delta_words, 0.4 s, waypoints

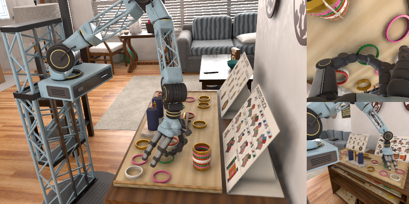R 27 691 1014, -9 99 -8, -81 -12 -58, 0, tips 0 -14 157, 30 118 163, 0 7 159, -30 117 163. Base. Camera 723, -3 40 92, 100 7 0

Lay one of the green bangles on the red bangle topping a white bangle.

R right 13 up 34 away 61 tipaway 0 open 1t500505498i500493505m500493497r500494504 B500500500
